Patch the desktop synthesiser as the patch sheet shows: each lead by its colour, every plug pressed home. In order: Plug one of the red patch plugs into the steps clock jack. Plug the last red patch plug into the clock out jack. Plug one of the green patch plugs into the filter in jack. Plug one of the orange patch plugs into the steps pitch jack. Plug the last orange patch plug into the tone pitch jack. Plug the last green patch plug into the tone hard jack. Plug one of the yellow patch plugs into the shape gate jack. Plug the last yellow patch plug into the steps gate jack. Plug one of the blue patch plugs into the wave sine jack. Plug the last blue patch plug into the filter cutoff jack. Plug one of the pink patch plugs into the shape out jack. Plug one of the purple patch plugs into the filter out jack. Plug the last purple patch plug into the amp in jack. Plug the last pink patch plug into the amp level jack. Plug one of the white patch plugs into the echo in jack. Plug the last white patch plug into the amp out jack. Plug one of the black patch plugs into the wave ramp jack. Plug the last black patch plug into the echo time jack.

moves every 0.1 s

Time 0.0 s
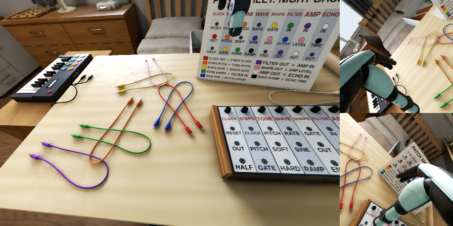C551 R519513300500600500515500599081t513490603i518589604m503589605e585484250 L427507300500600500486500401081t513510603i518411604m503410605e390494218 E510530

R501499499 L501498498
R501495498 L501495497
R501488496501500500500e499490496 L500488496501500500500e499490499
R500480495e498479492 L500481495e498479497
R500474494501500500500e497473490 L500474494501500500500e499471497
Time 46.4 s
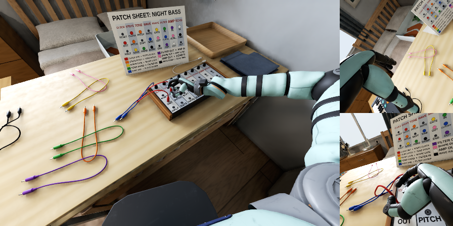C555 R504598346415541466463500593012t515522590i515557591m505537559e605547306 L398515290500600500526500403081t513510603i518411604m503410605e397493197 E486546

R502465499500500501500m500499503
R501454499498501503500
R502442499495503506500
R503438499492505510500
R503437498490507514500
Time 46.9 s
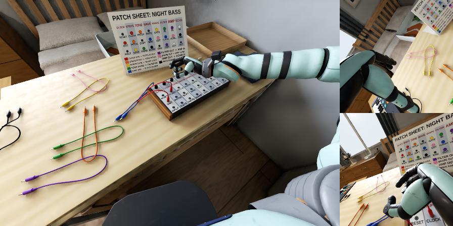C555 R505570347410530468468504595012t515522590i514557591m505536562e609531301 L398515290500600500526500403081t513510603i518411604m503410605e397493197 E486546

R503438498490508515500
R503440499491508515500
R503449499493507513500
R503460499495506510500
R502465499495505509500e507521499
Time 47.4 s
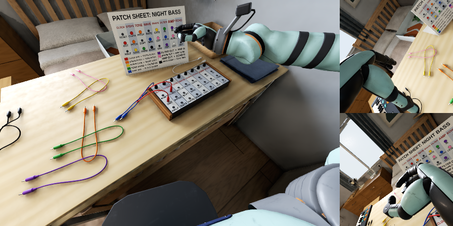C555 R506540347402503479480513597012t515522590i514557591m505536562e615530294 L398515290500600500526500403081t513510603i518411604m503410605e397493197 E486546

R506462499495505511500e507529499 Le500500500
R514452501494508514500e507527497 Le500499502
R523460502493509514500e509522492
R530489503495508512500e512521486
R531510505497505508500e515520482
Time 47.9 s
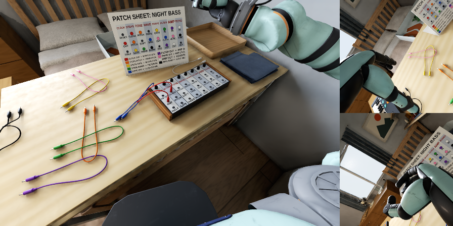C555 R515523348402481493489521597012t515522590i514557591m505536562e621542290 L397515291500600500526500403081t513510603i518411604m503410605e397493197 E486546

R525515505499502504500e512509484
R516511503e507500489
R507504501e504498494
hold
hold
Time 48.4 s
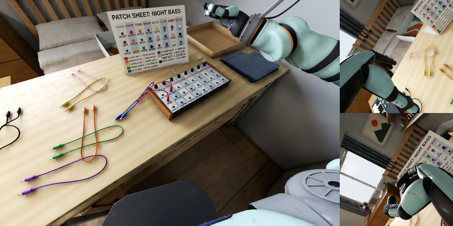C555 R523527350403477495490522597012t515522590i514557591m505536562e624542284 L398515290500600500526500403081t513510603i518411604m503410605e397493197 E486546

hold
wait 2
Li499500500m500504500
Li498500500m500524497
Li496500500m501545480
Li496500500m501545466
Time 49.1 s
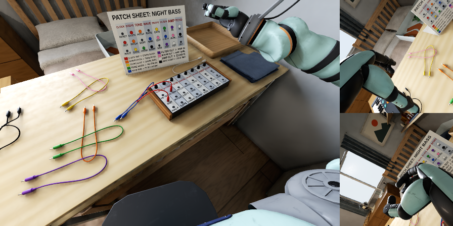C555 R523527350403477495490522597012t515522590i514557591m505536562e624542284 L398515290500600500526500403075t513510603i516411604m504435601e397493197 E486546

Lm501528462
Lm500510476
Lm500502493
Lm500501496
Lt500498501i500502501
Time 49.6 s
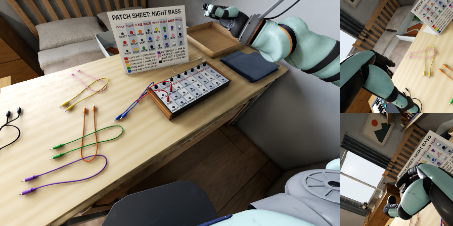C555 R523527350403477495490522597012t515522590i514557591m505536562e624542284 L398515290500600500526500403060t513511603i513412604m504463565e397493197 E486546

Lt500493501i500507499m501500497
Lt500490498i500512494
Lt500488494i500513489
Li500511488
Li500510492
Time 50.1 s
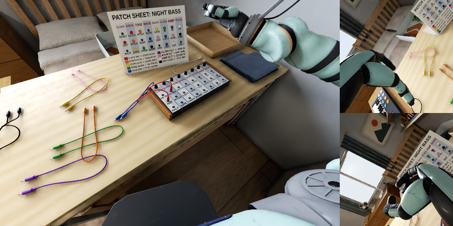C555 R523527350403477495490522597012t515522590i514557591m505536562e624542284 L398515290500600500526500403035t516493603i513429595m505463562e397493197 E486546

Lt497502492i501510496
Li501509499
Lt499501488i501505500
Lt499494492i500505500
Lt500489495
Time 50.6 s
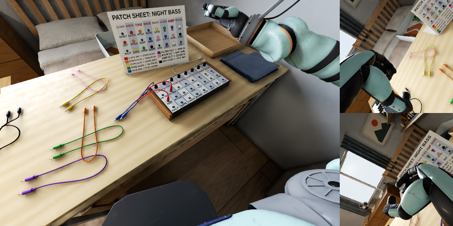C555 R523527350403477495490522597012t515522590i514557591m505536562e624542284 L398515290500600500526500403027t513492593i514441592m505463562e397493197 E486546

Lt501490497
Lt501495499i500501500
Lt500498499
Lt500498500
Lt500496500
Lt501496500
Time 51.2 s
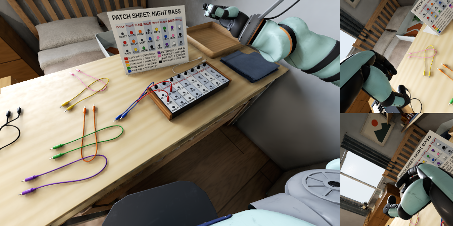C555 R523527350403477495490522597012t515522590i514557591m505536562e624542284 L398515290500600500526500403016t514481591i514443592m505463562e397493197 E486546

Lt500498499i500503499
Lt500499500i500501500
Lt500499500i500502500
Li500499500
Li500499500
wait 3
L500498498
L500498497
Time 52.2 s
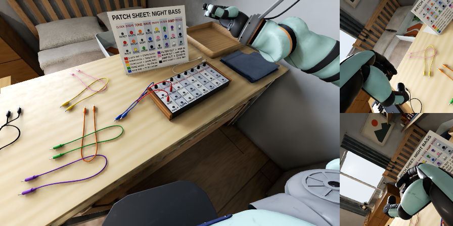C555 R523527350403477495490522597012t515522590i514557591m505536562e624542284 L398514290500600500526500403012t514478590i514443591m505463562e397493197 E486546

L500498497
hold
hold
hold
B500496500
B501489500
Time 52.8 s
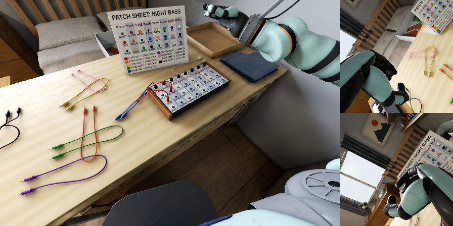C555 R523527350403477495490521597012t515522590i514557591m505536562e625542284 L398515290500600500526500403012t514478590i514443591m505463562e398493197 E486546

B503480500
B504471501
B504463501
B505456500
B506449500
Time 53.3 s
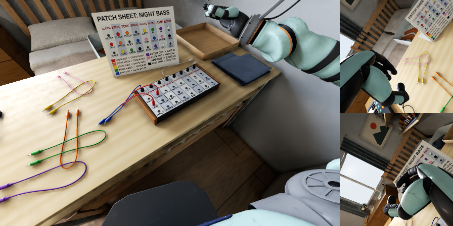C555 R523527350403477495490522597012t515522590i514557591m505536562e622542283 L398514290500600500526500403012t514478590i514443591m505463562e395493196 E486546

B506444501
B507440501
B507436501
B507434501
B508433500
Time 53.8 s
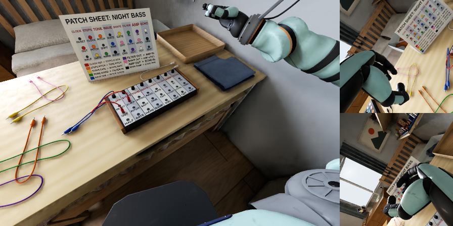C555 R523527350403477495490522597012t515522590i514557591m505536562e621543283 L397514290500600500526500403012t514478590i514443591m505463562e394493196 E486546

B508433500
B508434501
B507437501
B507441501
B507445501
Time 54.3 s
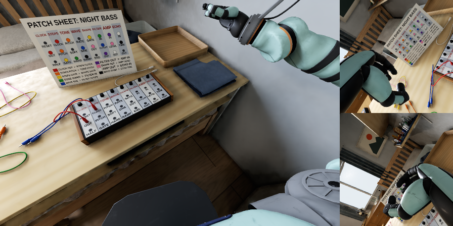C555 R523527350403477495490522597012t515522590i514557591m505536562e621542283 L397514290500600500526500403012t514478590i514443591m505463562e394493196 E486546

B505451500
B504458500
B504465500
B503473500
B502481501
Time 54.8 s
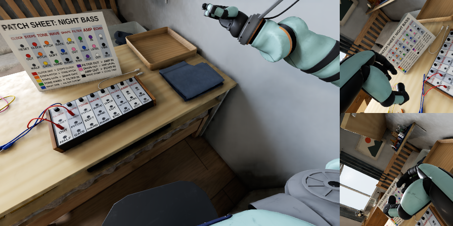C555 R522527350403477495490522597012t515522590i514557591m505536562e622543284 L397514290500600500526500403012t514478590i514443591m505463562e395493196 E486546

B502490501
hold
hold
hold
hold
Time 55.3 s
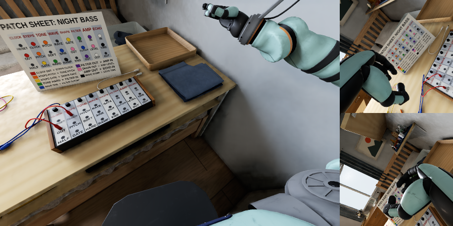C555 R523527350403477495490521597012t515522590i514557591m505536562e625543284 L398515290500600500526500403012t514478590i514443591m505463562e398493197 E486546

hold
hold
hold
hold
hold
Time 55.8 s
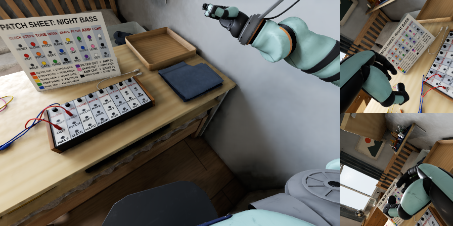C555 R523527350403477495490522597012t515522590i514557591m505536562e624542284 L398514290500600500526500403012t514478590i514443591m505463562e397493197 E486546

hold
E507499
E527494
E557488
E590481
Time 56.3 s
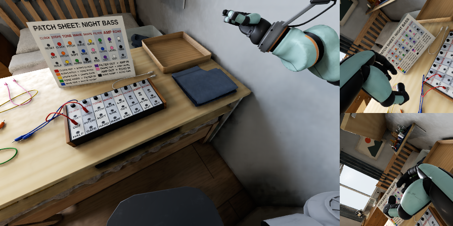C554 R540528345403477510505522598012t515522590i514557591m505536562e631543265 L407515304500600500512500401012t514478590i514443591m505463562e393494212 E494544

E618476
E636472
E643470
E639471
E624475
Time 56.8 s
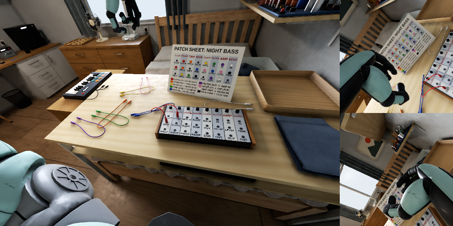C543 R607531289434477572568522570012t515522590i514557591m505536562e622547169 L481519347500600500442500418012t514478590i514443591m505463562e409498287 E537535

E598480
E564487
hold
hold
hold
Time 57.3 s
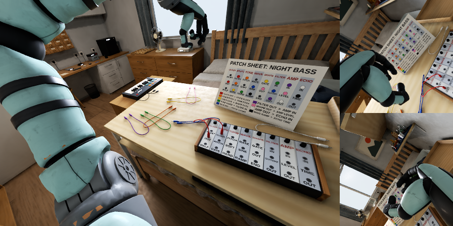C537 R620533256457477587585522548012t515522590i514557591m505536562e600549137 L515521347500600500422500438012t514478590i514443591m505463562e429500311 E553532

hold
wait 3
L498499501
L497499509500497498500
L494500521501492496500
L489502535502488494500
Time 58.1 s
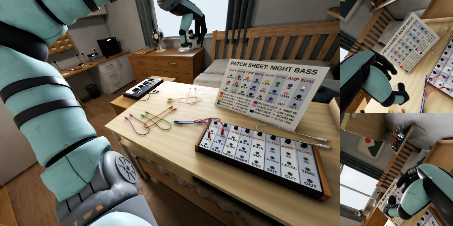C537 R620533256457477587585522547012t515522590i514557591m505536562e599549137 L514521352503600501425502433012t514478590i514443591m505463562e429501312 E553532

L484504549502484491500e495509507
L477508562503480490500e494510508
L469514572505477490500e493514511
L461520579507475490500
L453529582509474491500
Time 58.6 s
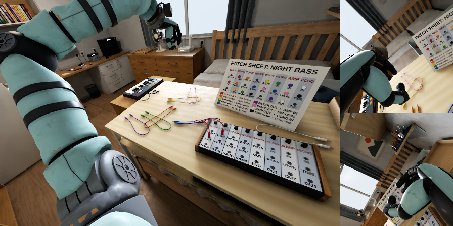C537 R620533256457477587585522547012t515522590i514557591m505536562e599549137 L500528388519598511458519411012t514478590i514443591m505463562e425508318 E553532

L445538581510475494500e493522516
L440546577511477497500e494526518
L439554569512481501500e497526518
L441561558513486505500e499526518
L446565547512491509500e501527518
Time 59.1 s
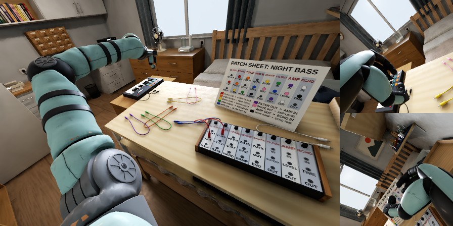C537 R620533256457477587585522547012t515522590i514557591m505536562e600549137 L467555429514592537493538408012t514478590i514443591m505463562e422522327 E553532

L454566535510497512500e504527518
L464567523507503514500e507526517
L472567512503509516500
L478564504500513517500
L483561496496515517500e512520513
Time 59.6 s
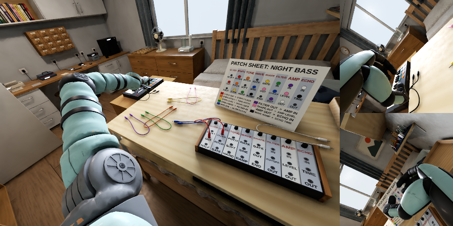C537 R620533256457477588585522547012t515522590i514557591m505536562e600549136 L448593440494589545473542413012t514478590i514443591m505463562e425535335 E553532

L486555490493515517500e513516512
L488547486492515517500
L485542483490514516500
L486534482489512514500e511508507
L487525484491509512500
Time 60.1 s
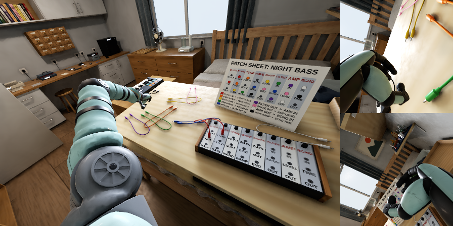C537 R620533256457477588585522547012t515522590i514557591m505536562e600549136 L440619433477592533441514421012t514478590i514443591m505463562e431541340 E553532

L487519487492507509500
L491512491494505506500
L495505495497502504500
L498500498
hold
